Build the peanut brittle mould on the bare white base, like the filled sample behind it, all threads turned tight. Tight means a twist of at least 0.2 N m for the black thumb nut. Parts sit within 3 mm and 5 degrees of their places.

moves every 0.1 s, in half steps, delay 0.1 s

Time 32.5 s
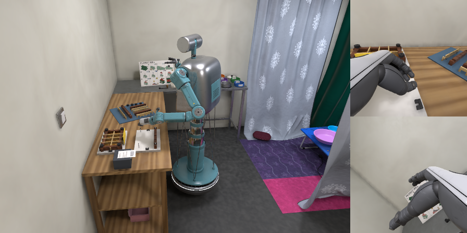C528 R474655843405493531531489594096t515488623i521606624m504606625e561712786 L428732660484569571598503518009t516463623i521440625m504439624e530693622

L431500594504488501500t500503501i500499501m500500501e432554541
L432500592504488499500i500498501e428554550
L430500590502488499500e425548553
L430502590502488499500e422542555
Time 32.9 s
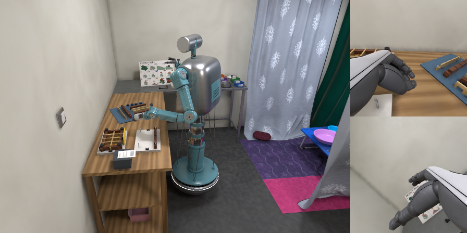C528 R474655843405493531531489594096t515488623i521606624m504606625e561712786 L413732679479567571596503526009t516464624i521441625m504439625e516704629

L432502590504488501500i500499500e420534554
L432502590504488501500e420528556
L430500592502488500500e421522567
L430498592502488499500e419514568
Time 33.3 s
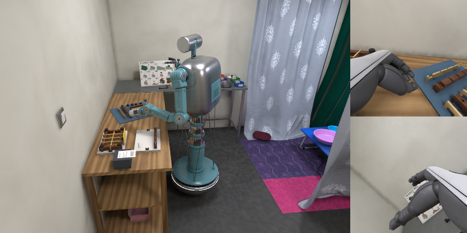C528 R474656843405493531531489594096t515488623i521606624m504606625e561712786 L400732696474565571594502533013t515467625i521439625m504439626e500711640

L432500592504488499500e418506564
L432500592504490501500e415498559
L434502591504490501500e415490559
L438500581502490500500e422484555
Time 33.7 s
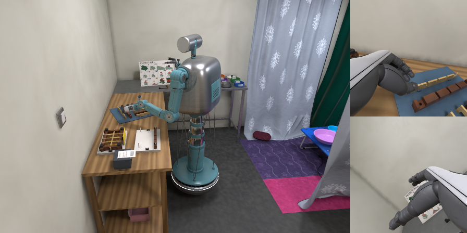C528 R474655843405493531531489594096t515488623i521606624m504606625e561712786 L384732718467563570591501542014t515468625i521439625m504439626e482713654

L448502569502490500500e434480549
L462502552502494500500e448482534
L475504533502496500500e465486518
L488504516e480492507
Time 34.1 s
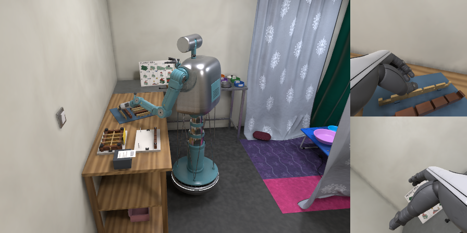C528 R474655843405493531531489594096t515488623i521606624m504606625e561712786 L373732731463562569588500547014t515468625i521439625m504439626e468709664

hold
hold
hold
L496508507
L492518516e489494512
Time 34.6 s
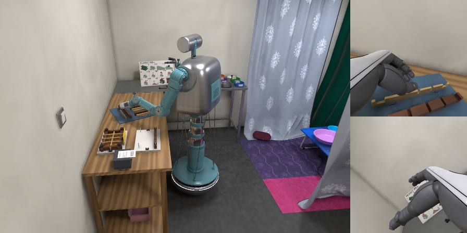C528 R474655843405493531531489594096t515488623i521606624m504606625e561712786 L371733735462562569588500548014t515468625i521439625m504439626e466708665

L488534522e480490514
L489546520e478488513
L493550513e483490510
L499548506e494496509
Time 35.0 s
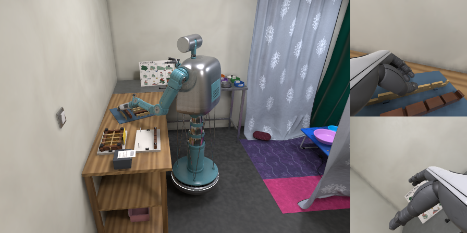C528 R474655843405493531531489594096t515488623i521606624m504606625e561712786 L369739738462562569588500548014t515468625i521439625m504439626e462706668

L500538500
L502526500
L500512498
hold
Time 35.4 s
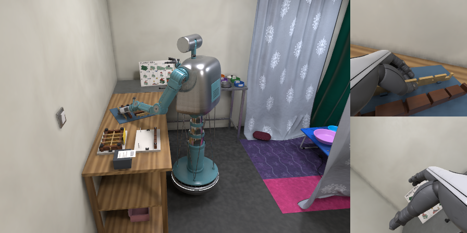C528 R474655843405493531531489594096t515488623i521606624m504606625e561712786 L369747739462562569588500548014t515468625i521439625m504439626e462706670

hold
hold
Lt500494500i500504500m500505500
hold
Li500505500m500506500
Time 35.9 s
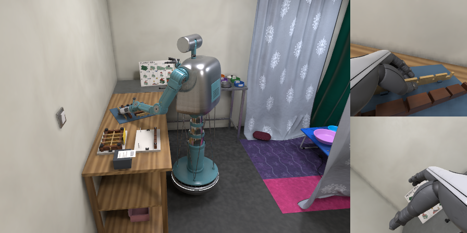C528 R474655843405493531531489594096t515488623i521606624m504606625e561712786 L369748739462562569588500548010t515465625i521440625m504441626e462706670

Lt500495500i500505500m500506500
Lt500498500i500505500m500506500
Li500502500m500502499
Lt500492497i500503498m500503498
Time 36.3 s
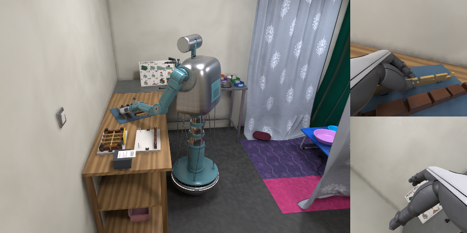C528 R474655843405493531531489594096t515488623i521606624m504606625e561712786 L369748739462562569588500548003t515463625i521444626m504445627e462706670

L500498502t501485495i499506497m500504497
L500484500t501482493i499509496m500506497
L503462495
L511440480500502500500i499510496m500507497
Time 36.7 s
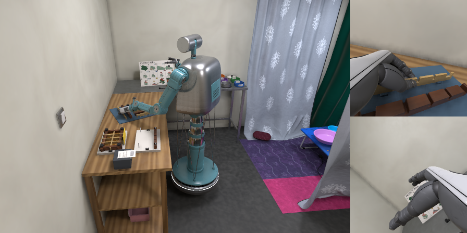C528 R474655843405493531531489594096t515488623i521606624m504606625e561712786 L369746739462562569588500548001t515461625i521445625m504445626e462706670

L522428462500504500500
L536432439500506500500e509498405
L547444421500510500500
L555460411500512500500
